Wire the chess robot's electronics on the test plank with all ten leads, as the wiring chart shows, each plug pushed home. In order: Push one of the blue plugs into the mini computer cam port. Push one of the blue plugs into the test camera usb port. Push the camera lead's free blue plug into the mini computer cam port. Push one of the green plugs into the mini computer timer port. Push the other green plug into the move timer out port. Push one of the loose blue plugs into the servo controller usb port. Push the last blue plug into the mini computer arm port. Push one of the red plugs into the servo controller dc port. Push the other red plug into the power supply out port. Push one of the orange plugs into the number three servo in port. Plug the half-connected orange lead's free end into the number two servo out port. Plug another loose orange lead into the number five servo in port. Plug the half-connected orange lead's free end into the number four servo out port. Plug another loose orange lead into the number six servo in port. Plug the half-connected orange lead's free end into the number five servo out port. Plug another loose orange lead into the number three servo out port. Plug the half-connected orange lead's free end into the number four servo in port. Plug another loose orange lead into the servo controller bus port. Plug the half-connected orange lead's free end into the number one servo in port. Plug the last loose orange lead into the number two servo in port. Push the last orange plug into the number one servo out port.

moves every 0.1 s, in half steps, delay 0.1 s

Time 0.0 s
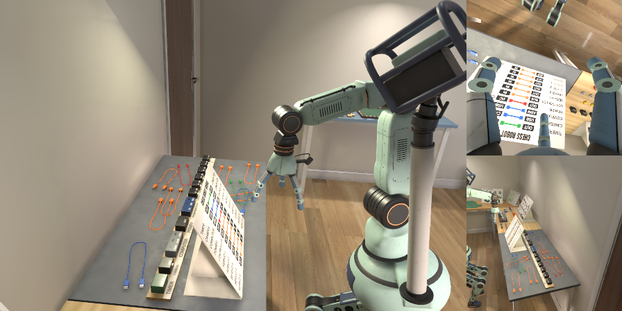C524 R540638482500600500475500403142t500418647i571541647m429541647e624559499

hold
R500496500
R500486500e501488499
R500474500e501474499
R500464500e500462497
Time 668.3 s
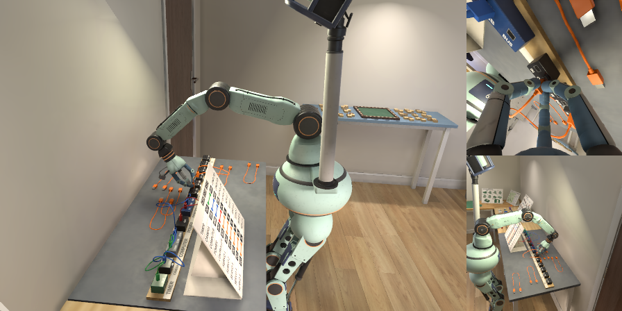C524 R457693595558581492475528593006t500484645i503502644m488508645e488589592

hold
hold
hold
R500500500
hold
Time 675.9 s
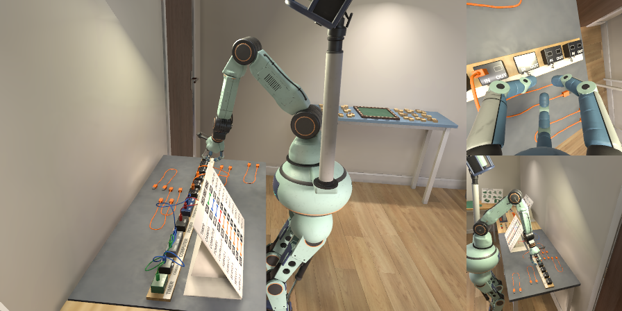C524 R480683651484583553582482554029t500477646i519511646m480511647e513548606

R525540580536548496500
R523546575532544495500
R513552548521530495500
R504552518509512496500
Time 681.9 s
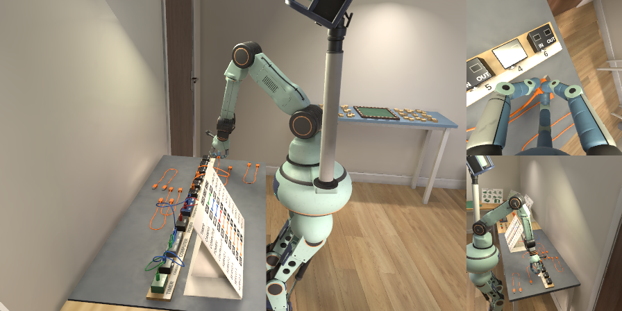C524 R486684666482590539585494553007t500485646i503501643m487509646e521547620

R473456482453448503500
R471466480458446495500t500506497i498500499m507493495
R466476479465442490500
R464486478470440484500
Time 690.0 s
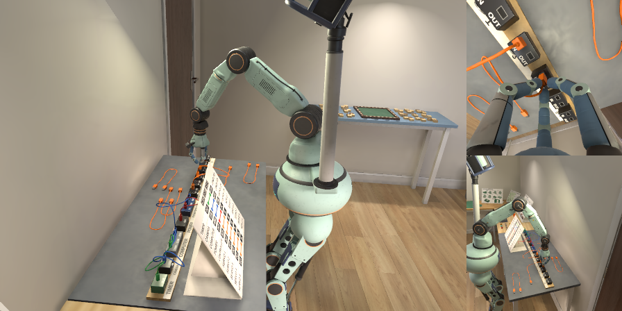C524 R464687645499600500457500591009t500488646i511507646m490506646e510557617

R500510500t500502499i497498499m502499499
R500512500t500505498i494496497m506497497
R500514500t500507497i492496495m509494495
R500516500t500508496i491495494m510493494
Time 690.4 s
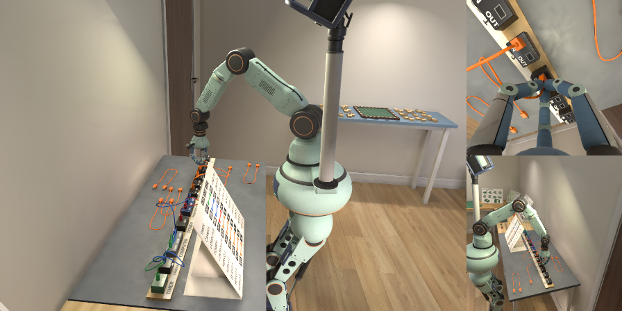C524 R464688644499600500457500591001t500491644i506503644m493505645e510558617

R500518500t500507497
R500520500
R500516500
hold
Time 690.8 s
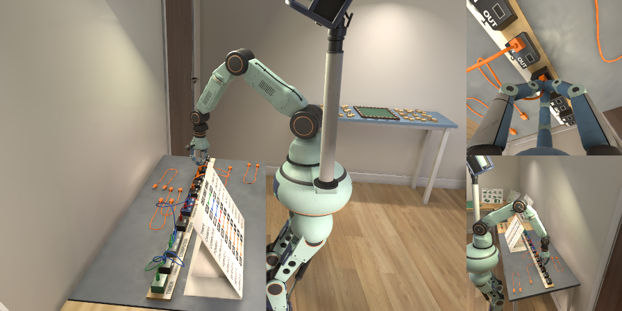C524 R464690644499600500457500591000t500491644i506503643m493505644e509558618

hold
R498504500i493496496
R500496502t500501499i499499498m503497497
R500486502t500492501i508505502m494502501
R500478500t500487502i514508503m488506502
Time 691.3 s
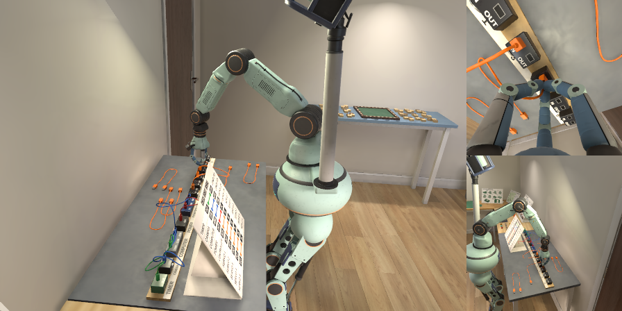C524 R464688645500600500457500591002t500489645i506503643m492505644e510557617

R500468500t500487502m487507503
R500462500t500492501m491505502
R500452500t500498500
R500444500m499500500
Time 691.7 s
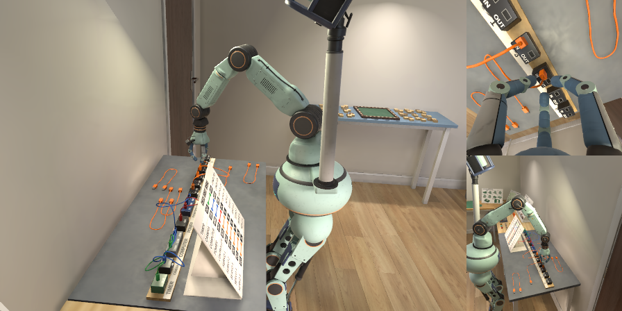C524 R464680645499600500457500590029t500477646i519511646m480512647e513552615

R500446500
R500456500
R498474500
R500492500
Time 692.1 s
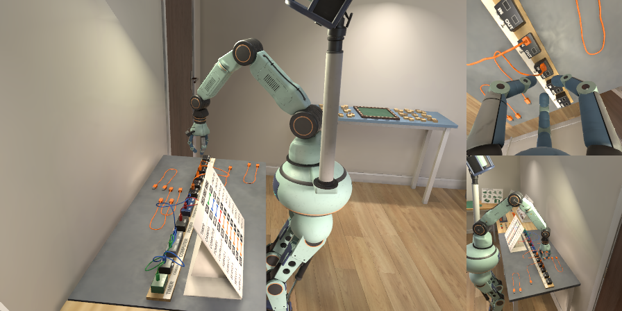C524 R464670644499600500457500590029t500477646i519511646m480511647e517547613

hold
hold
R505478503501508506500
R514460509501518514500
R530480516501538520500
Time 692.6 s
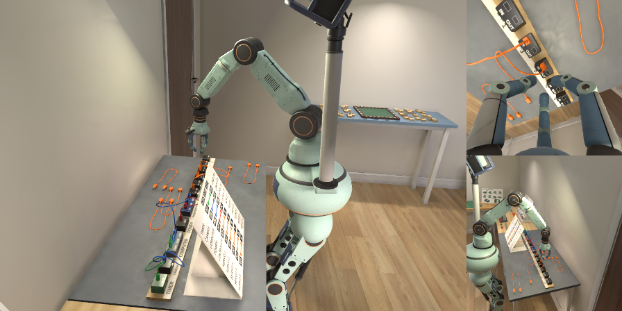C524 R465667645496600500461498592029t500477646i519511646m480511647e521543612

R542514521499556523500
R544530523499564523500
R540530522501564522500
R539528520507564521500
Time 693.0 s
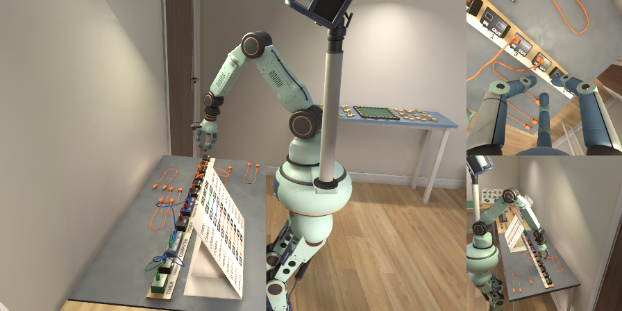C524 R473670650480598505502495600029t500477646i520511646m480511647e527539615

R537528518510564518500
R537528516514564517500
R537530516520564514500
R539532518525562511500
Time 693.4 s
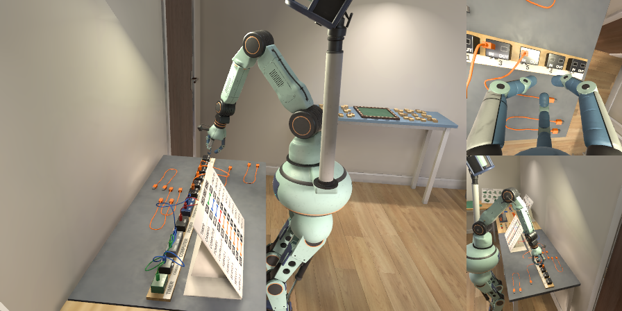C524 R480676654473593524550492586029t500477646i520511646m480511647e525540614

R541534519528560508500
R541536519534558506500
R542538521540558503500
R542544523545554498500
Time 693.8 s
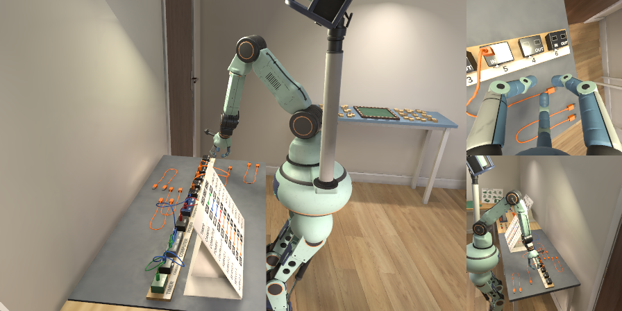C524 R490683659486583553583480553029t500477646i520511646m480511647e515549613

R540552522544548494500
R528558514531532493500
R511556504517514494500
R502538500
